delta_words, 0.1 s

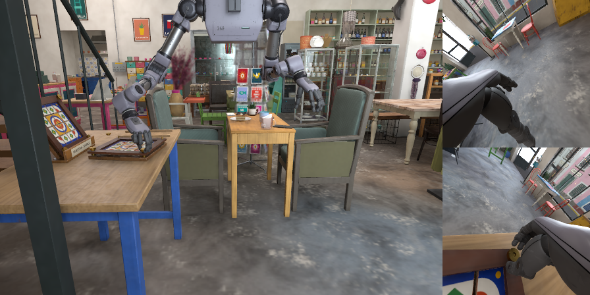R -336 327 1168, 0 100 0, 75 0 -66, 33, tips 15 23 124, 23 71 125, 5 71 125, -11 40 66, -27 38 59. L 388 179 1307, 0 100 0, -52 0 85, 96, tips 15 12 123, 26 -105 124, 5 -106 125, -16 -106 122, -40 -102 103. Base. Camera 1162, 0 27 96, 100 1 0

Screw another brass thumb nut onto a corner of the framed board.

R right 0 tipaway 0 close 1t500501500i500499500m500501500r500500500l500500499 Li500500500m500500500 B500500500
